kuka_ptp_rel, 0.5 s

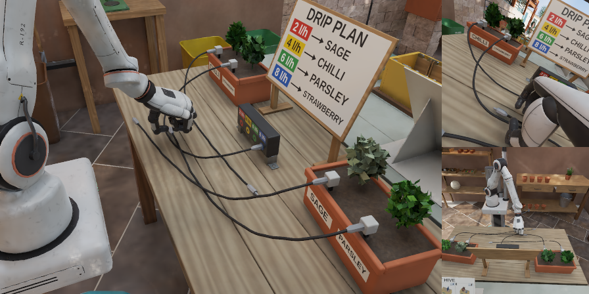R joints -52 24 130 -108 27 144, 439 374 30, 0 17 -99, 100 -1 0, 12, tips 24 43 155, 25 91 157, 9 61 105, -14 57 94, -30 55 85. Torso joints 518. Base. Camera 210 -583 683, 30 75 -59, 93 -38 0

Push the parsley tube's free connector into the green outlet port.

PTP_REL {A1 -0.22, A2 1.17, A3 -0.62, A4 -0.89, A5 0.19, A6 0.96}
